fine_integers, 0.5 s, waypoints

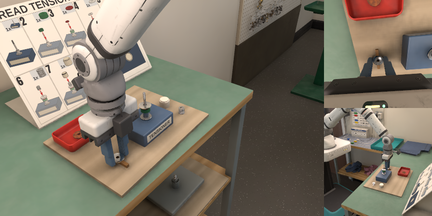R 654 112 29, 0 0 -100, 22 -98 0, 29. Camera 235 309 457, 65 -50 -57, -63 -78 -4
65447,11227,2869,31199,3463,-82,2867

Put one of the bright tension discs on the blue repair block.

65478,11236,4521,31200,3463,-60,2323
